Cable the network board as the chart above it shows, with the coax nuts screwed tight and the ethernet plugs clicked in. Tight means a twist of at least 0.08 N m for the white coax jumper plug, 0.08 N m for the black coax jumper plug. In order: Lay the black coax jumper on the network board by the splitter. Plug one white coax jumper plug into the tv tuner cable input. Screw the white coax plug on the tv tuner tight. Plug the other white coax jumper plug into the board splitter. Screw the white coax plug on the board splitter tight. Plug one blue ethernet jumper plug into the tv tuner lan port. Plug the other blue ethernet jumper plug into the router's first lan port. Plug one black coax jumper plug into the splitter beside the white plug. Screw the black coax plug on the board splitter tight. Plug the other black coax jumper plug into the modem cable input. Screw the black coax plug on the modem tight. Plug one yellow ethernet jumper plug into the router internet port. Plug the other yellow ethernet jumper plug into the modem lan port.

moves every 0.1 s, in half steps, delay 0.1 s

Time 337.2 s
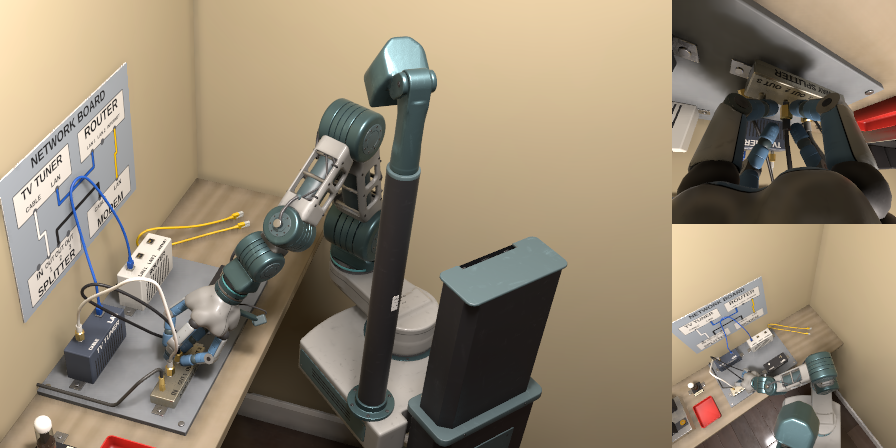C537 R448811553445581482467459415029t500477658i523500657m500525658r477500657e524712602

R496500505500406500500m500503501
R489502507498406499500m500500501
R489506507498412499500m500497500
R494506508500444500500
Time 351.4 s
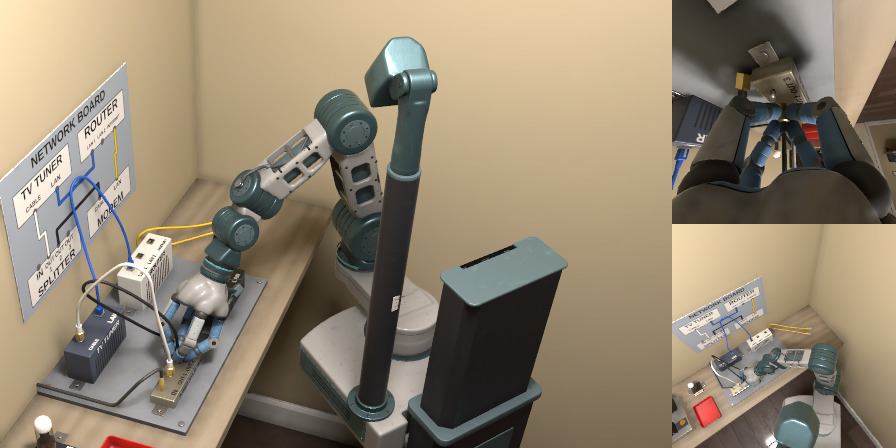C537 R449812553460581458511459410014t500483657i516500657m500516657r485500656e522712607

R505500491500590500500i479500488
R502500491500590500500
R502500491500590500500e469516412
R501500490499590502500
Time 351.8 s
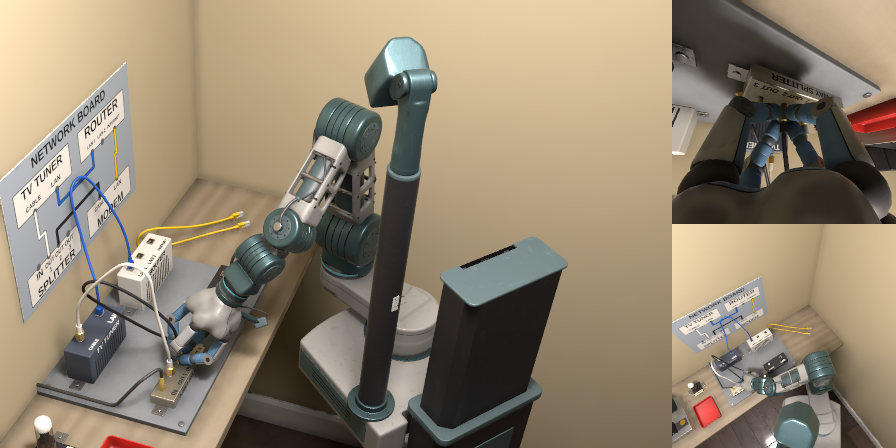C537 R449812552443582492453459421013t500483656i515500656m500515657r485500656e521711597

R499500492499592502500
R498500490500586500500
R499500494500554500500
R500500497500520500500
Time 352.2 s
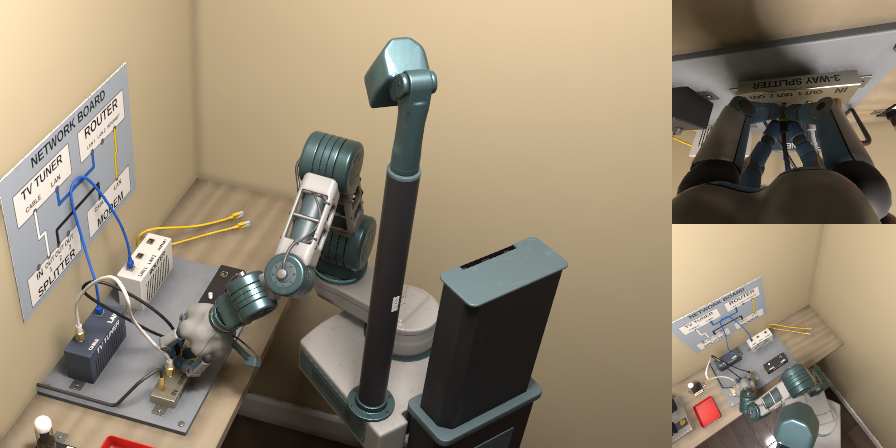C537 R449811551446581524419458459013t500483656i515500656m500515657r485500656e514717576

R501500498
hold
hold
R501500498500498497500t500513493i482500489m500480488r518500489
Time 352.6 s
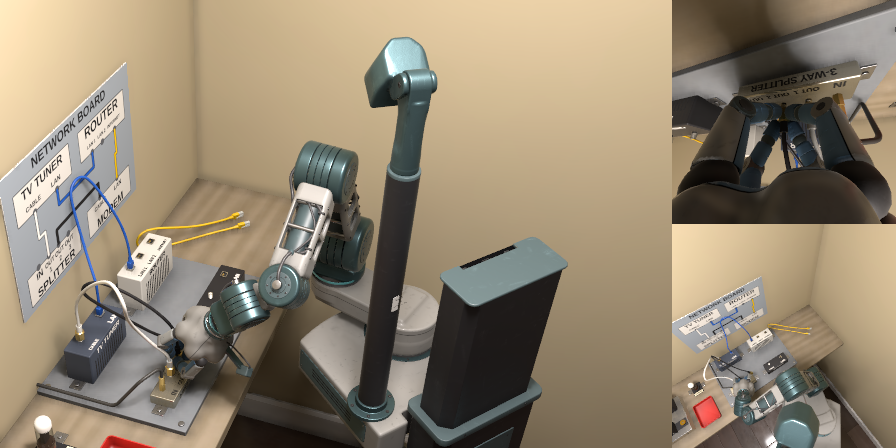C537 R449811551450581532414458473013t500483656i515500656m500515657r485500656e513718573

R501498498500494497500t500506497i492500495m500491494r508500495
R502498501501484498500t500497500i504500500m500503499r497500500
R502496501501470498500t500494501i508500501m500508500r492500501
R502494504501446498500t500494501i509500502m500509501r492500501
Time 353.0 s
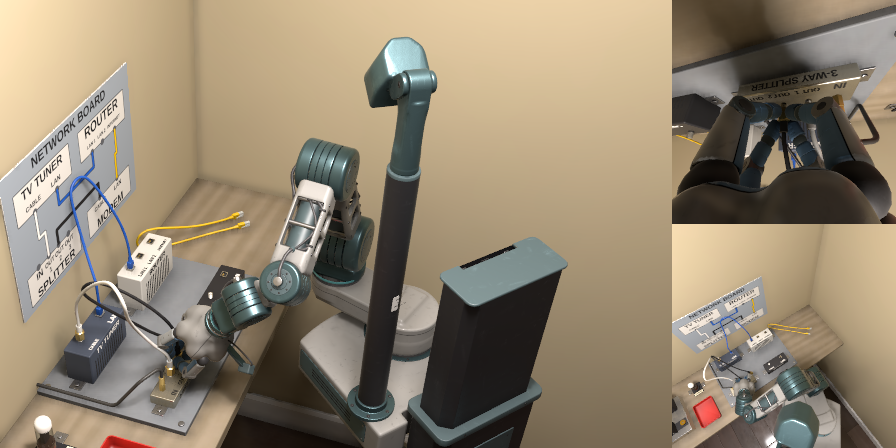C537 R449811551449581529415458468015t500482657i516500656m500516656r484500656e513717575

R501494508501422498500i506500501m500509502r494500501
R502496510500410500500t500499500i502500501m500508502r498500501
R502498507498408499500
R502500504500406497500m500504501
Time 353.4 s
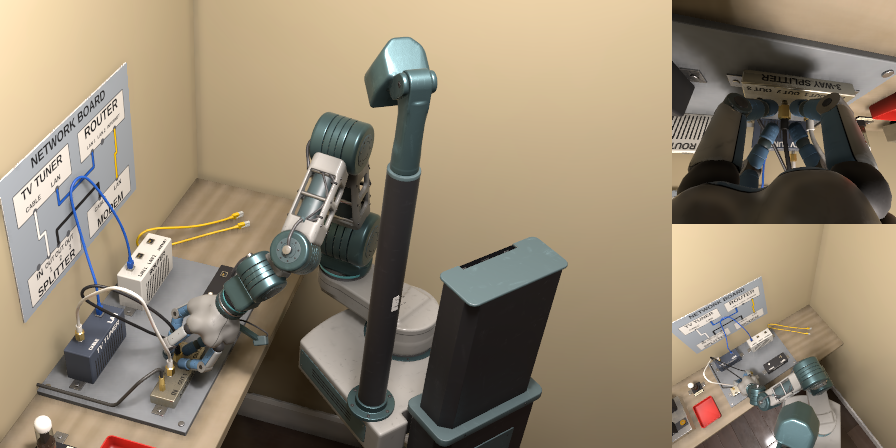C537 R449811552441581501442459430028t500476658i524500657m500523657r476500657e520713593

R503500503500406497500
R504500501500404500500i499500499m500502500
R493498505500406500500m500502501
R489502507500406500500m500500501
